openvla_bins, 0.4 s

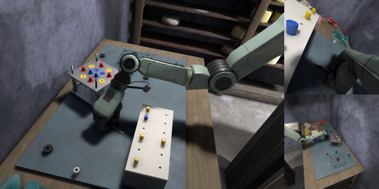R -130 125 753, -12 75 66, -59 48 -65, 0, tips 22 42 129, 24 70 131, 8 52 89, -13 49 79. Base. Camera 1493, 12 -75 -66

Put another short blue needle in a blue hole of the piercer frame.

129 121 122 128 128 128 0 129 130 127 129 126 127 128 128 122 128 128 125 128 128 128
